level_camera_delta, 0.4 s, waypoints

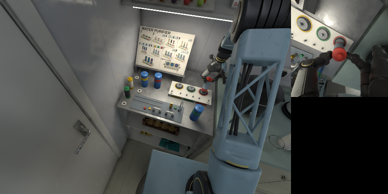R 459 699 658, 2 100 0, 99 -2 11, 33, tips 0 -30 175, 30 105 172, 0 26 177, -30 99 175. Base. Camera 1674, 0 81 59, 100 0 0

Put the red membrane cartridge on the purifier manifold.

R502502500500500500485t500518494i500500500m500474490r500500500 B501500500
